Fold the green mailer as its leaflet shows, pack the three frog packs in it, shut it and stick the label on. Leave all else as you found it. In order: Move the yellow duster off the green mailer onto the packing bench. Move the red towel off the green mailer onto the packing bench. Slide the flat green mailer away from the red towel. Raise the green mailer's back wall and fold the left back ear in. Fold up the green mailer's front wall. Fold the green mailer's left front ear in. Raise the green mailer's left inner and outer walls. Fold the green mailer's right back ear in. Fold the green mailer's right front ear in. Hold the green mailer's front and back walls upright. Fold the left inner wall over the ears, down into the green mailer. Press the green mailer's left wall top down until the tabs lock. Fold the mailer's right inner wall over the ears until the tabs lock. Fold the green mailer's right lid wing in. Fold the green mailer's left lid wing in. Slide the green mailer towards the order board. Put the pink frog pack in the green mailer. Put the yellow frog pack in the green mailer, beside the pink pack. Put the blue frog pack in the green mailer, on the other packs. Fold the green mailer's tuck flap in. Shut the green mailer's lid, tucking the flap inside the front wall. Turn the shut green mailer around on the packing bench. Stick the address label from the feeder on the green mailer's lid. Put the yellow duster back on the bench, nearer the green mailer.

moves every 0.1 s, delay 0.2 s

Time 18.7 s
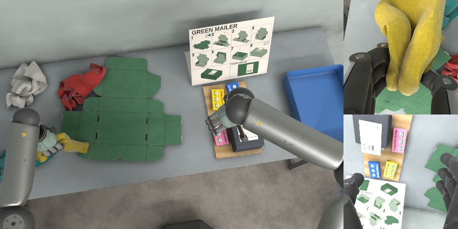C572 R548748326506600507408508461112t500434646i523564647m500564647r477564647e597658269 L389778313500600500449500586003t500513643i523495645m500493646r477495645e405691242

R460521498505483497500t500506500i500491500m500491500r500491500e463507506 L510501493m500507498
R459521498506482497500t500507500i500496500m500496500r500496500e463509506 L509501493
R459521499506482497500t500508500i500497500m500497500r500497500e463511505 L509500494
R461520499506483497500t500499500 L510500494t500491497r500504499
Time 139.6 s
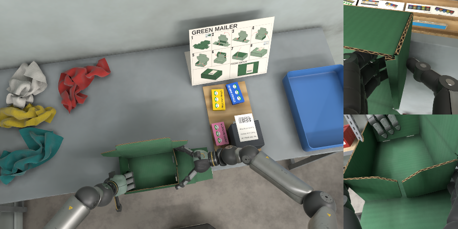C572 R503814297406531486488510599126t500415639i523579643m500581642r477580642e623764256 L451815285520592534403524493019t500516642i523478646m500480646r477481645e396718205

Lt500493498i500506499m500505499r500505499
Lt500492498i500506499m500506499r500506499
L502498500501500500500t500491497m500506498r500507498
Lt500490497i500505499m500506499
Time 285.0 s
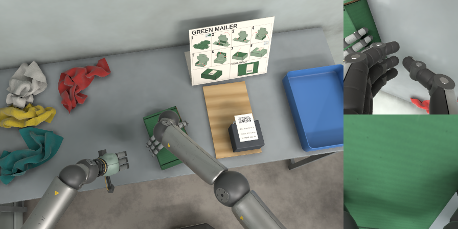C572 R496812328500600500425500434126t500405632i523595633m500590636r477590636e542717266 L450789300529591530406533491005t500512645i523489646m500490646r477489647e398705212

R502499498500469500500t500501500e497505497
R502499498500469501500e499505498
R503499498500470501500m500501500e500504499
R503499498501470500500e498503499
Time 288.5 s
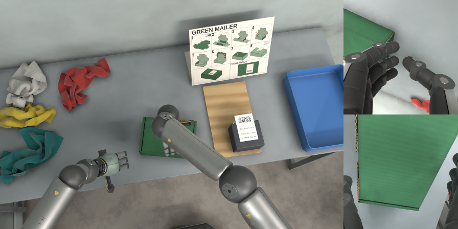C572 R496798327500600500522500402126t500419642i523577645m500577645r477578645e544706268 L450789300529591530406533491005t500512645i523489646m500490646r477489647e398705212

Ri500498501m500498501r500498501 Lt500501500m500499500
R505496496500500501500t500505500i500495500m500495500r500495500 L501497501499501497500t500505500i500496500m500496500r500496500
R509492493500500502500t500508500i500492500m500492500r500492500 L500495503496502490500t500508500i500493500m500492500r500492500
R512488492500501503500t500510500i500490500m500490500r500491500 L499493505494502486500i500493500
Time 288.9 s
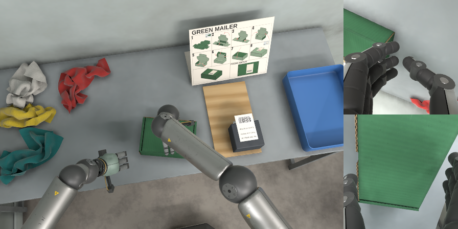C572 R496798327500600500522500402126t500424645i523574647m500574647r477574647e544706268 L450789300530591530406534491006t500512645i523489646m500489646r477489647e398705212

R511487491499501503500t500510500i500490500m500490500r500490500 L499493506494503485500t500505500
R510487491499500503500t500509500i500490500m500490500r500490500 L499493506495503484500
R510487491499500503500t500507500i500490500m500490500r500489500 L498493505495502484500
R510487491499501503500t500506499i500489500m500489500r500489500 L498493505495502484500
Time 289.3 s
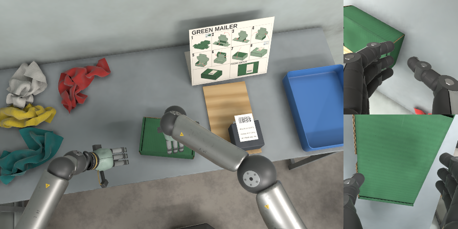C572 R500793324496600499521500402108t500436646i523561647m500561647r477561647e555699274 L450786302549585521415551491020t500520645i523482646m500482646r477482647e399706214

R510487491499501503500t500506499i500489500m500489500r500489500 L499493505494503484500
R516488486503501502500t500507499i500489500m500489500r500489500e532495509 L499493505496502486500
R523487479509501501500t500508500i500489500m500489500r500489500 L500495504499501489500
R528484474513501500500t500509500i500489500m500489500r500489500 L500496502501500491500
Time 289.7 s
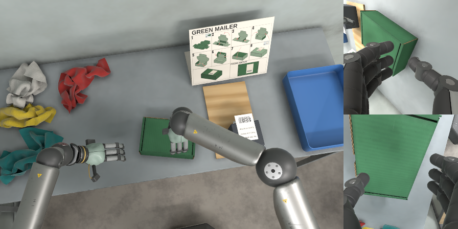C572 R503789321492600499520500402090t500443645i523549647m500550647r477549647e566693277 L449784304566573514427568489021t500520645i523481647m500481646r477481647e402709219

R530482470515502500500t500510500i500488500m500488500r500488500 L500495502502500491500
R529483469516502500500t500510500i500488500m500488500r500488500 L499496502502500491500
R529485470515502500500t500510500i500488500m500488500r500488500 L499496503502500491500
R530485470515501500500t500510500i500488500m500488500r500488500 L499496503502499490500
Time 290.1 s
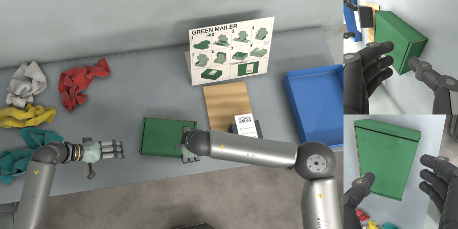C572 R516782310491598520517521404064t500453645i523534647m500534647r477534647e587687280 L449781306578561513440579490021t500520645i523481647m500481646r477481647e403712221

R530485470515501499500t500511500i500488500m500488500r500488500e515480492 L500496503502499490500
R524487476512502499500t500511500i500489500m500489500r500489500e505478492 L500497502502500492500
R513493487506501500500t500512500i500494500m500494500r500494500e500487495
Rt500512500i500496500m500495500r500496500
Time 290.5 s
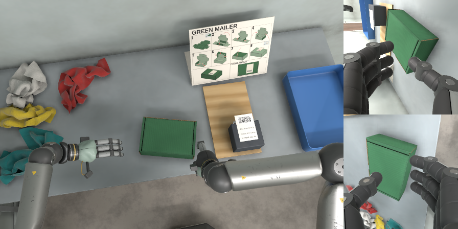C572 R528775299492590542516543411038t500464645i523520647m500520647r477520647e599679277 L448780308586549515452587492021t500520645i523481647m500481646r477481647e404716222

Rt500513500
Rm500499500
Rt500503499i500497499m500498499r500497499
Rt500502500i500499500m500500499r500499500
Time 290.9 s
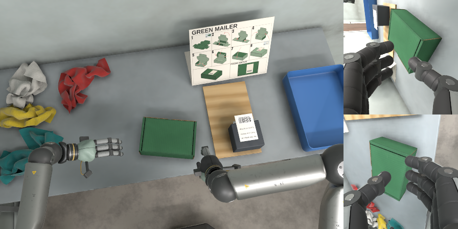C572 R530774297492589544515545412019t500478645i523515647m500514647r477515647e599675276 L448780309587547515454588493021t500520645i523481647m500481646r477481647e404716222

R500499499t500504500 L502498498
R500499500t500503499i500499499m500499500r500499499
Rt500501500i500501500m500500501r500501500 L502499499
Rt500502500i500501500r500501500
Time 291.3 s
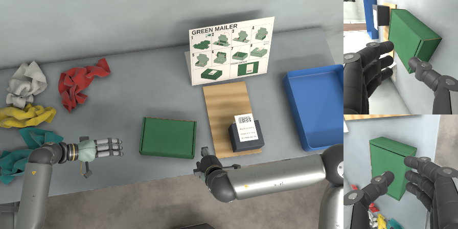C572 R529774297492589544515545412014t500482645i523514647m500514646r477514647e599675276 L448779308587547515454588493021t500520645i523481647m500481646r477481647e404716222

L502499499
hold
B499499493
B496496481
B493493467
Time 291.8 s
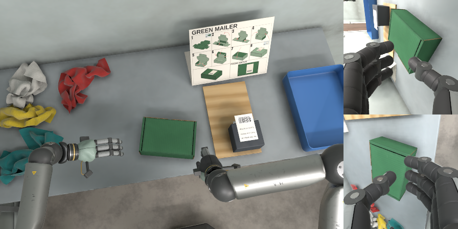C572 R529774297492589544515545412012t500484645i523514646m500514647r477514647e599675276 L448780309587547515454588493021t500520645i523481647m500481646r477481647e404716222

B490490454
B488488443
B486487434
B485486429
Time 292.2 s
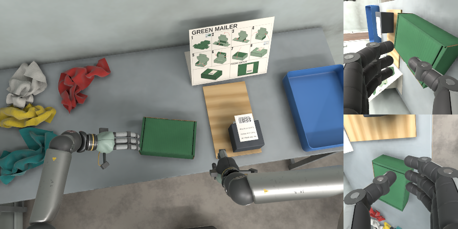C572 R548774295497589545505545411012t500484645i523514646m500514647r477514647e612675268 L468780315588547505453588498021t500520645i523481647m500481646r477481647e413716232

B485485426
B485486428
B485487431
B487488438
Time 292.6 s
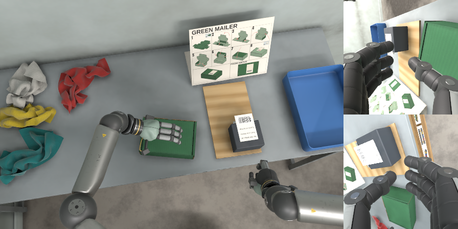C572 R582774284507589545486545412012t500484645i523514646m500514647r477514647e637675245 L509779321587547486454588508021t500520645i523481647m500481646r477481647e436716251

B489489447
B492491459
B495494473
B498498487
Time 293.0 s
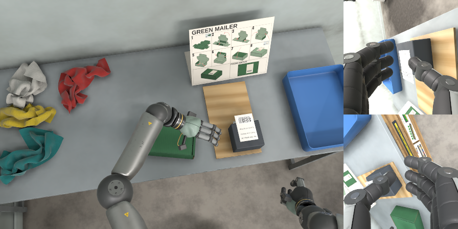C572 R607774270514589543471545416012t500484645i523514646m500514647r477514647e656675220 L542779319583547471456588516021t500520645i523481647m500481646r477481647e459716264

hold
hold
hold
hold
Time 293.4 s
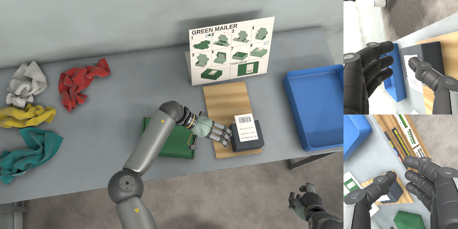C572 R612774267516589542468545417012t500484645i523514646m500514647r477514647e661675213 L548780318582547468456588518021t500520645i523481647m500481646r477481647e466716267

hold
L504504510500493500500
L505510523500485499500
L505512528500482499500
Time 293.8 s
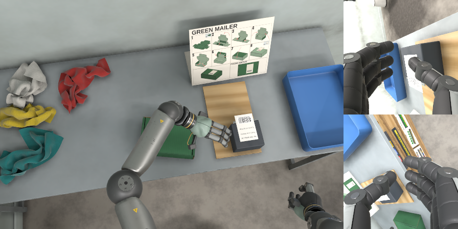C572 R612774267516589542468545417012t500484645i523514646m500514647r477514647e661675213 L549779319583547469456588517021t500520645i523481647m500481646r477481647e466716267

L505511528500482499500
L506511528500482499500
L507512528500481499500
L507511528500481499500
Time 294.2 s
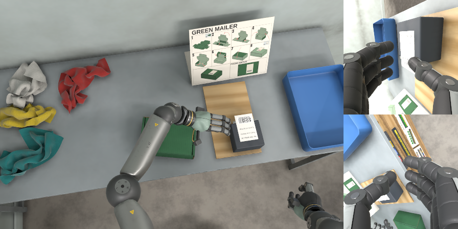C572 R612774267516589542468545417012t500484645i523514646m500514647r477514647e660675213 L551785332588546490455589505021t500520645i523481647m500481646r477481647e464724265

L507512525501483498500
L509518516501489495500
L513524506501495492500
L514527502502498491500
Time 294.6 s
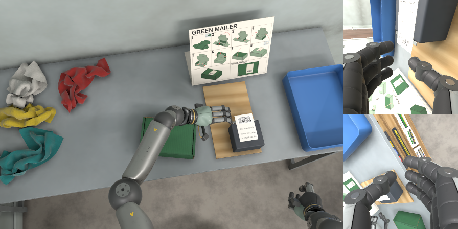C572 R612774267516589542468545417012t500484645i523514646m500514647r477514647e661675213 L554791344589543512457590494021t500520645i523481647m500481646r477481647e464733263

L513525500502499492500
L508515499502500495500
L503505498501500498500
hold
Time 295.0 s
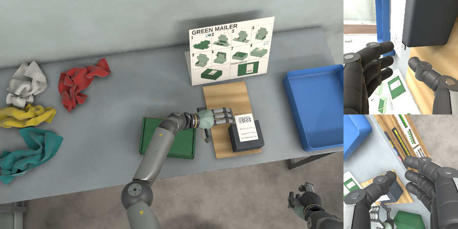C572 R612774267516589542468545417012t500484645i523514646m500514647r477514647e661675213 L560801345594532515469595494021t500520645i523481647m500481646r477481647e472743262

L500498498
hold
hold
L501499500
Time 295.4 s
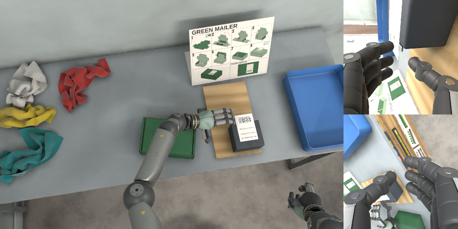C572 R612774267516589542468545417012t500484645i523514646m500514647r477514647e660675213 L560802345594531515469595495021t500520645i523481647m500481646r477481647e474745262

hold
L501498499
hold
hold
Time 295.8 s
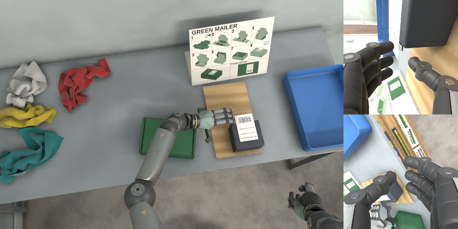C572 R612774267516589542468545417012t500484645i523514646m500514647r477514647e660675213 L560802346594531515469595495021t500520645i523481647m500481646r477481647e474745262

hold
L508500500501500497500r500501500
L516501501501500494500t500497499i500502499m500502499r500502499
L520501500501500493500t500499500i500501500m500501500r500502500
L518500501501500494500t500499500r500501500
L511501500t500496499i500502500m500501500r500502500
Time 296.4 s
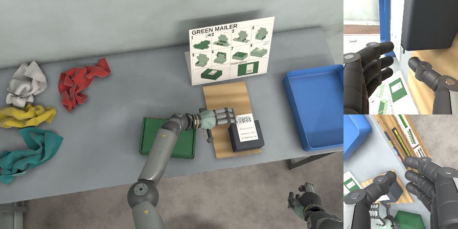C572 R612774267516589542468545417012t500484645i523514646m500514647r477514647e660675213 L562802346595528515472596496021t500520645i523481646m500482646r477482647e478747263

L504499498501499499500t500500501i500501500r500501500
Lt500499500
L500499498500500500500t500496499i500502500m500502500r500503500
L501498499t500498500
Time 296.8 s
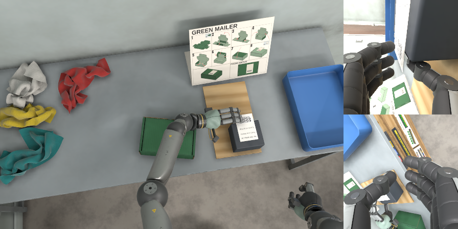C572 R612774267516589542468545417012t500484645i523514646m500514647r477514647e660675213 L568803347596521516479598497017t500518644i523483646m500483646r477484646e483749263

Lt500496500i500504500m500504500r500505500
Lt500497501i500504500r500505500
Lt500497500i500504500m500504500r500505500
Lt500496500i500504500m500504500r500505500
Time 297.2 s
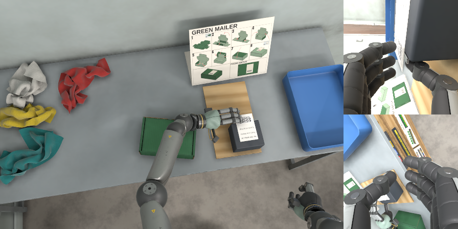C572 R612774267516589542468545417012t500484645i523514646m500514647r477514647e660675213 L568803347596521515479598497013t500516644i523485646m500485646r477487646e483749263

Lt500496500i500504500m500504500r500505500
Lt500496500i500504500m500504500r500505500
Lt500496500i500504500m500504500
Lt500496500i500505500m500504500
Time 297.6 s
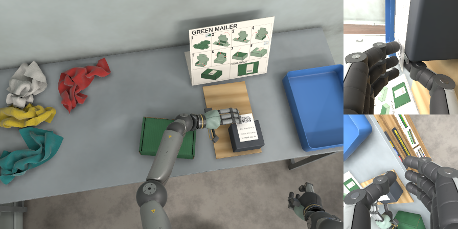C572 R612774267516589542468545417012t500484645i523514646m500514647r477514647e660675213 L568803347596521516479598497004t500512645i523490646m500490646r477493647e483749263

Lt500496500m500504500
Lt500498499i500501499m500501499r500501499
Lt500495497i500502498m500502498r500503499
Lt500493496i500503498m500504498r500504499
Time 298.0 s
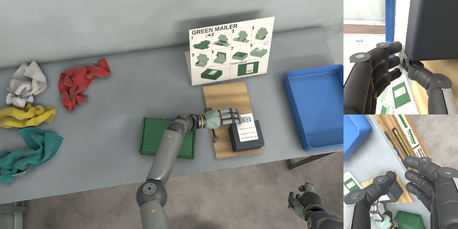C572 R612774267516589542468545417012t500484645i523514646m500514647r477514647e660675213 L568803347596521516479598497000t500509645i523493647m500492647r477496647e483749263

Li500504498r500503499
Li500505498m500505498r500502499
hold
L500496498503500500500
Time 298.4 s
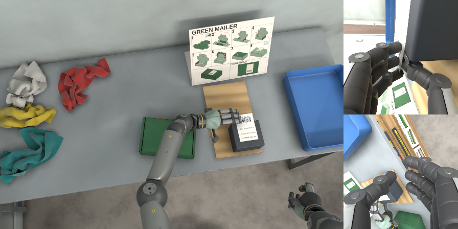C572 R612774267516589542468545417012t500484645i523514646m500514647r477514647e660675213 L568803347597521515479598497000t500507644i523493646m500491646r477499646e483749263

L499492498509500500500
L499488498513500500500i500504499m500505498
L498487498514500499500i500502499
L498486499513501498500
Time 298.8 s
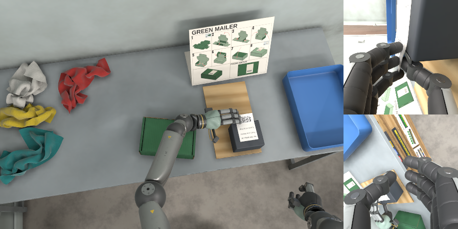C572 R612774267516589542468545417012t500484645i523514646m500514647r477514647e660675213 L568801347597520517479598502000t500507644i523494646m500492646r477500645e481749262

L499487499513501498500m500506498
L500486499513501498500
L500487498513501498500
L499480497514501498500
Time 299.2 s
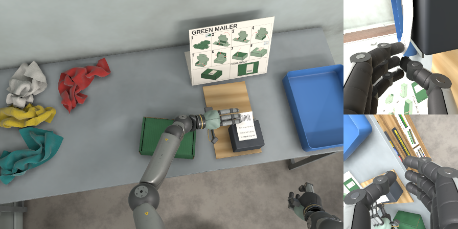C572 R612774267516589542468545417012t500484645i523514646m500514647r477514647e660675213 L567796347597515519481596522000t500506643i523496645m500492646r477500645e477750261

L496468497516502499500
L491459497514502499500
L486456497508501499500
L487467496
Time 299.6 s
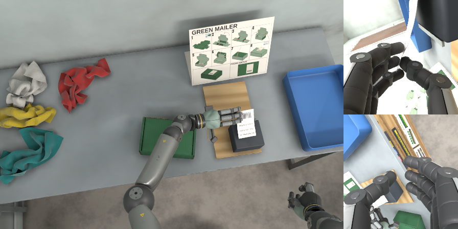C572 R612774267516589542468545417012t500484645i523514646m500514647r477514647e660675213 L567787347598508520484589542000t500506643i523496645m500492646r477500645e472748260

L494483498
L500496498
hold
hold
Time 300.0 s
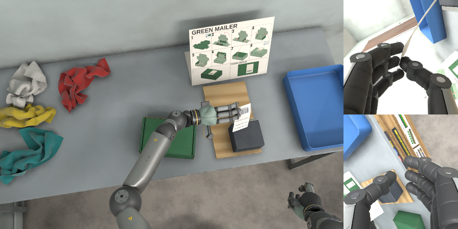C572 R612774267516589542468545417012t500484645i523514646m500514647r477514647e660675213 L562774346598506520485586548000t500506643i523495645m500492646r477500645e464743258

hold
Li500500501
L499499498
Lm500507497e501496502
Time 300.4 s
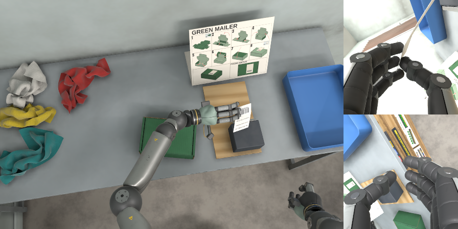C572 R612774267516589542468545417012t500484645i523514646m500514647r477514647e661675213 L562774346598506519485586548000t500506643i523495645m500492646r477500645e464743258

Li500501499
Lr500501500
hold
Lt500496499 B500501500
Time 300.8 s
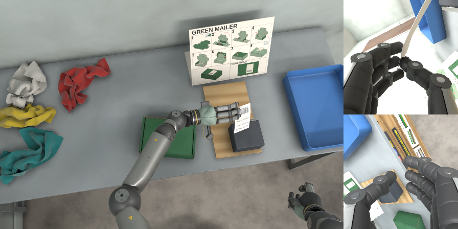C572 R612774267516589542468545417012t500484645i523514646m500514647r477514647e660675213 L561774346598506519485586548000t500506643i523495646m500492646r477500645e463742258

B500507504
B501518512
B501530520
Lt500495498i500501500 B501541527
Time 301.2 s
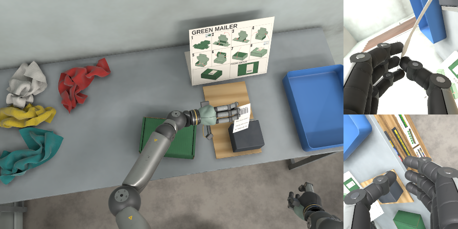C572 R611774267516589542468545417012t500484645i523514646m500514647r477514647e659675214 L560774346598506520485586548000t500506644i523495646m500492646r477501645e462742258

B501550533
B501556537
B500559539
B500558539
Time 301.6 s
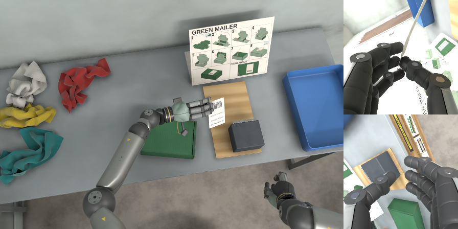C572 R586774278512589543475545414012t500484645i523514646m500514647r477514647e639675228 L530774352596506527481586547000t500506644i523495646m500492646r477501645e438742257

B501556537
B501550533
B501540527
B500530521
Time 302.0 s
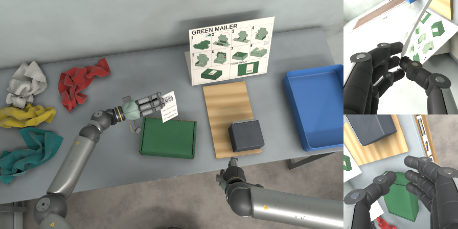C572 R552774288508589544484545412012t500484645i523514646m500514647r477514647e606675246 L488774356593506537477586545000t500506644i523495646m500492646r477501645e403742251

B500518513
hold
hold
hold
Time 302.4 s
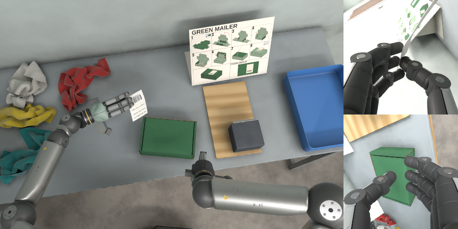C572 R526774293505589545490545411012t500484645i523514646m500514647r477514647e587675253 L457774356590506544474586543000t500506644i523495646m500492646r477501645e384742246

hold
hold
hold
hold
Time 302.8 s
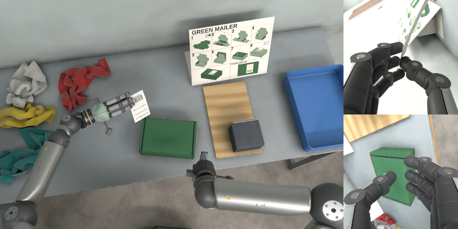C572 R527774293504589545490545411012t500484645i523514646m500514647r477514647e587675254 L458774356590506544473586543000t500506644i523495646m500492646r477501645e384742246

hold
hold
Lm500508497
R499500500 L503499497500502500500
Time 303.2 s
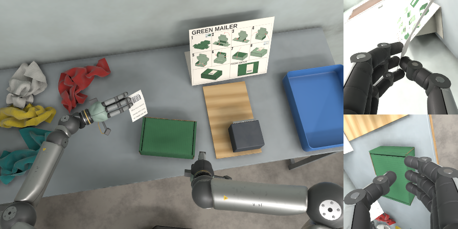C572 R525774293505589545491545411012t500484645i523514646m500514647r477514647e587675254 L456774356590506544473586543000t500506644i523495646m500492646r477501645e384742246

R497504502 L511501490499508500500
R496507504500499500500 L519503484498514500500
R495509506 L522503483498517499500
R495509507501499500500 L523503483498517499500
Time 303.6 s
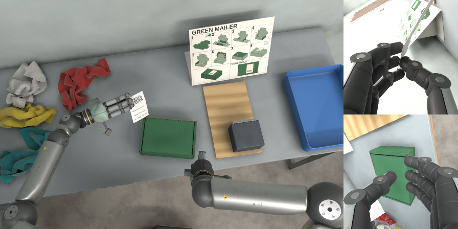C572 R525775294505589545490545411012t500484645i523514646m500514647r477514647e586676254 L458775354592506539476587544000t500506644i523495646m500492646r477501645e385742248

R495508506 L522503482497517500500
R495508505500499500500 L522503481497517500500
R494508505 L522502481498517500500
R492508507501499500500 L522504483498515500500
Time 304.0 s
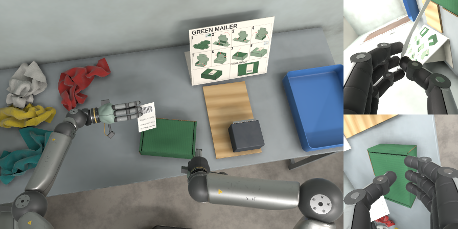C572 R522779297504589545492545411012t500484645i523514646m500514647r477514647e583679256 L468777347599506515487589545000t500506644i523495646m500492646r477501645e393739255

R484510513 L521506488497509499500
R477511519 L520509490496504498500
R474511521 L518511491495501498500
R474510519 L515512493495501499500
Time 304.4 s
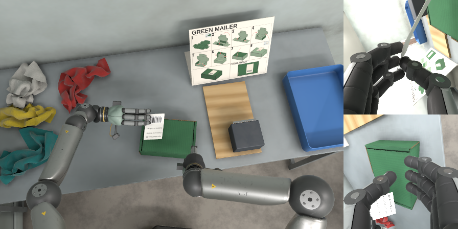C572 R518783301504589546493546411012t500484645i523514646m500514647r477514647e578683259 L477779340600505495497590543000t500506644i523495646m500492646r477501645e403738262

R479509513500500501500 L510514495
R484508509 L504516497
R485508508 L502517498
R485508507e480507503 L501515499501499501500
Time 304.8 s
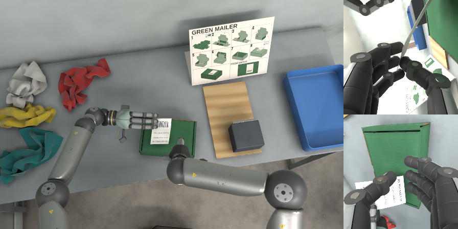C572 R507788310504589545493545411012t500484645i523514646m500514647r477514647e567688263 L482785338600503493500593537000t500506644i523495646m500492646r477501645e408742263

R485509507 L501509499502498503500
R485509507 L500504498504497505500
R486510506 L500501498505497505500
R487510506 L501501498504498505500t500496498m500509496
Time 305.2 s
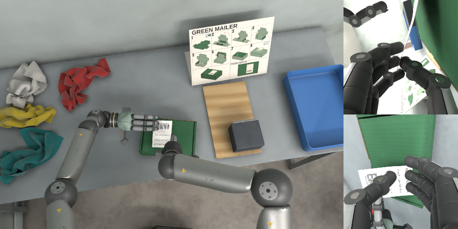C572 R500792314503589545493545411012t500484645i523514646m500514647r477514647e559691264 L483792338600505494498592539000t500506644i523495646m500492646r477501645e412745263

R487510507 L502501498504498506500
R489509507 L501501498504498505500
R494505503 L500500498
hold
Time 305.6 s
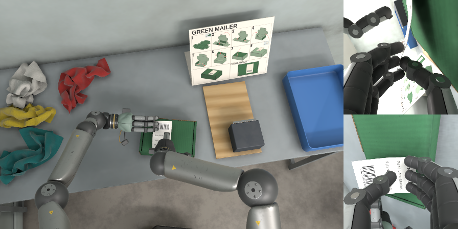C572 R493797317503589545493545411012t500484645i523514646m500514647r477514647e552696264 L483793338599513498489589544000t500506644i523495646m500492646r477501645e406742262

hold
hold
hold
hold
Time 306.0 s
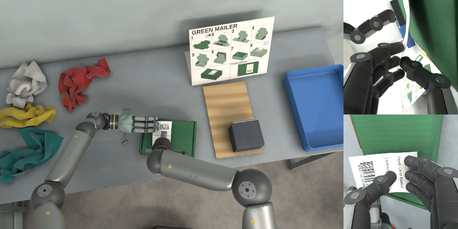C572 R492799318503589545493545411012t500484645i523514646m500514647r477514647e550697264 L483793338599515500487588546000t500506644i523495646m500492646r477501645e404742261

hold
R501498500
hold
R501499499
